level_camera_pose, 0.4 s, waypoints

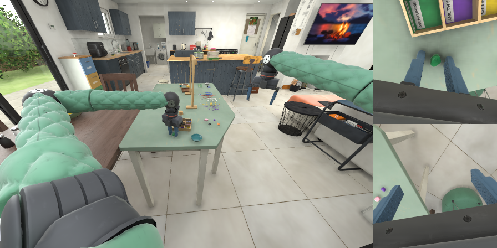R 415 279 666, 0 100 0, 78 0 -63, 110. L -78 456 583, 0 100 0, 86 0 -51, 31. Camera 469, 0 56 83, 100 0 0
R604570417500600500578500437110 L481614396500600500586500449031

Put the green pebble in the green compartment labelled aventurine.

R604570416500600500578500437110 L481614396500600500586500449025
